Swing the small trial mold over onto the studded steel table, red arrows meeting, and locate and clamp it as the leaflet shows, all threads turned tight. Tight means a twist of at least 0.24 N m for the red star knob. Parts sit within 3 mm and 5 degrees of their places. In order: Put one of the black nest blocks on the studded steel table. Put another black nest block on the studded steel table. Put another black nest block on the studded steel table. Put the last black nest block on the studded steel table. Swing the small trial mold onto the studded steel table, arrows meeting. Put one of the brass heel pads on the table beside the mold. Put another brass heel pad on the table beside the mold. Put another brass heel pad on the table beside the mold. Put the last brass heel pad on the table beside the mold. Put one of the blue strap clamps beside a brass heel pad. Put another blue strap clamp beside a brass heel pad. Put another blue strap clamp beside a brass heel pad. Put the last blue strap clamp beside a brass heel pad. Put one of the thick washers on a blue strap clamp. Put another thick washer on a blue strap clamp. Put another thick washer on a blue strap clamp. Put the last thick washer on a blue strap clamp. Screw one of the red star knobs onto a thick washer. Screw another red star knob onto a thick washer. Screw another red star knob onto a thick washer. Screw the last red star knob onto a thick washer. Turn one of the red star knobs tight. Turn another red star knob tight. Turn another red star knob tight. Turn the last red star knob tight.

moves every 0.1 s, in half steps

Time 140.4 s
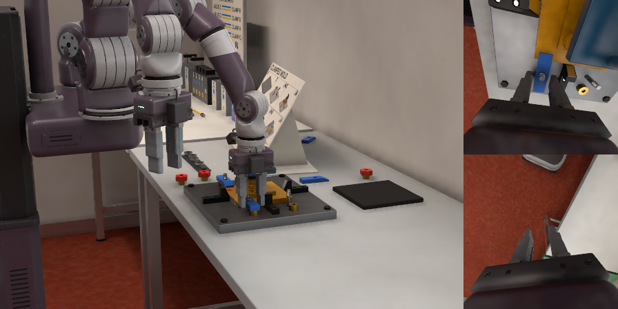C515 R471588561500600500567500574034e451476599 L512637655499600500595500530036e474526677

hold
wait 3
L498482500500498498500
L498456502
L491428507498496498500
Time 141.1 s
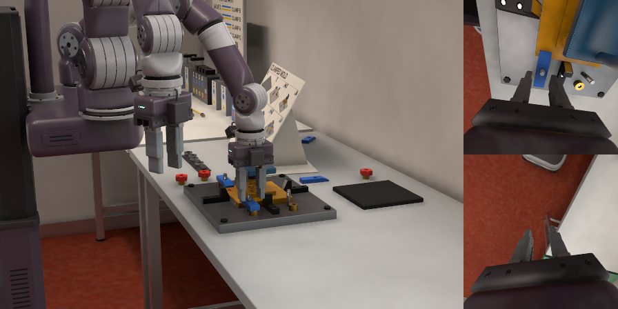C515 R471588561500600500567500574034e451476599 L512631656500600500595499531036e472522678

L484410516498492500510
L476402532500484500500
L472404549502476502500
L480418568502466502500
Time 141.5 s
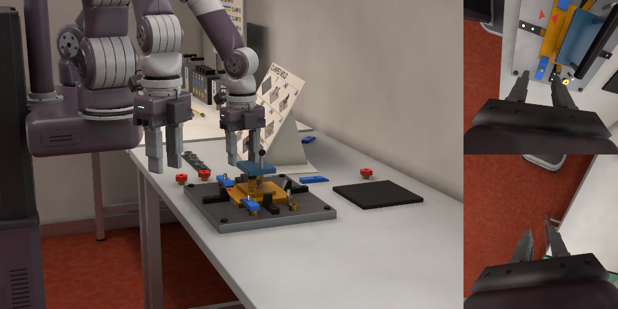C515 R471588561500600500567500574034e451476599 L507611663501600500590499544046e465505684

L494436588500458502500
L509462596500456502500
L521484597502456502500
L520498587502460502500
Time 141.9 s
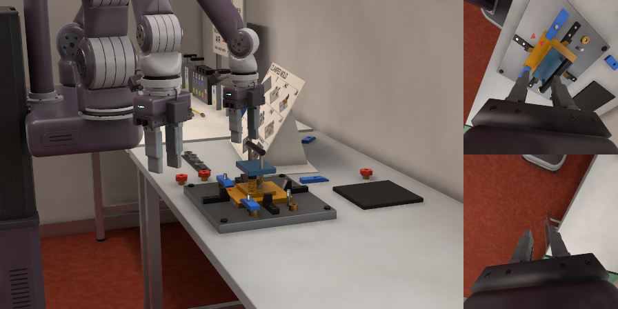C515 R471588561500600500567500574034e451476599 L510604683501600500571500570046e463496696

L514502572502468500500
L505500545502480500500
L500498520
hold
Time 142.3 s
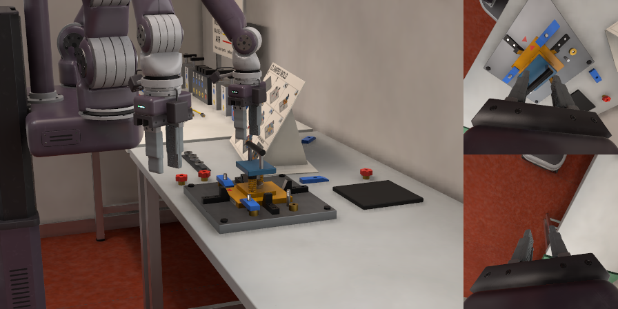C515 R471588561500600500567500574034e451476598 L511604691500600500562500578046e465496701

hold
hold
L498500502 B503501500
B511505500
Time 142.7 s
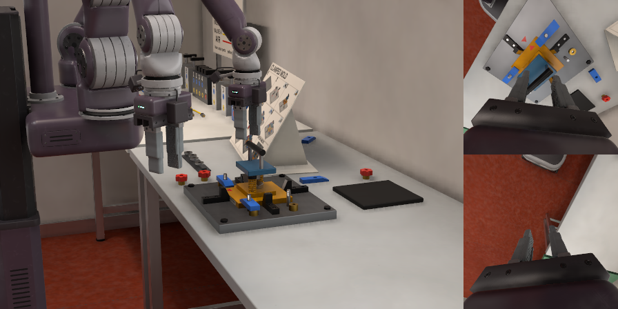C515 R471588561500600500567500574034e451476599 L511604691500600501563499578046e465496702

B521510500
B532516500
B541520501
B549524501
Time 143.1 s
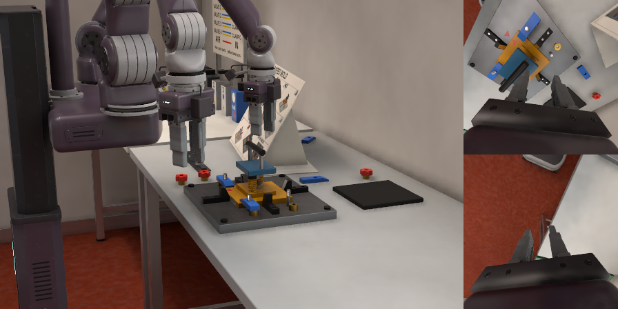C515 R481588570500600500567500574034e461476609 L521604700500600501562499578046e475497711

B554526500
B557528500
B560529501
B560529501
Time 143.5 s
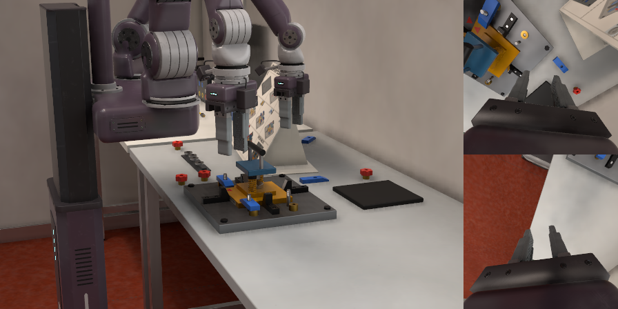C515 R501588589500600500567500574034e481476627 L540604719500600501562499578046e495496730

B556527500
B552525500
B546522500
B539518501
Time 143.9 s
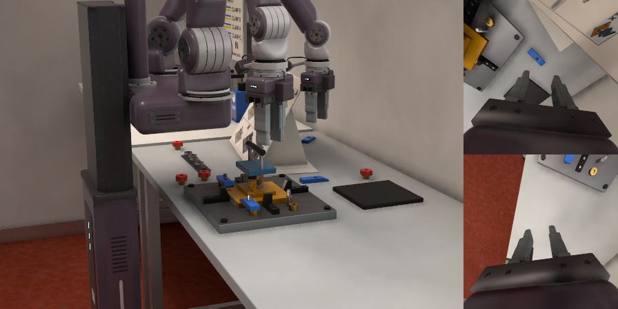C515 R521588609500600500567500575034e499476645 L561605739500600500562500578046e512496747

B529513501
B518509500
B507504500
hold
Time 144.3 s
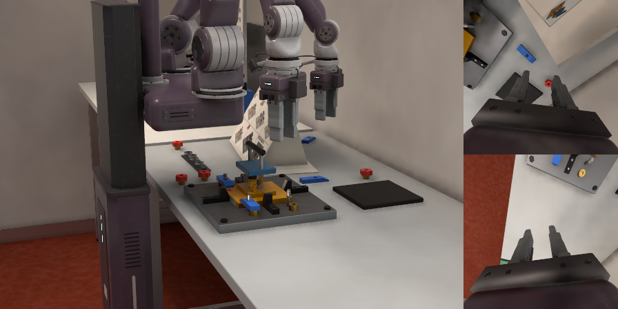C515 R526588614500600500567500575034e505476651 L566605744500600500562500578046e519496754

hold
hold
hold
hold
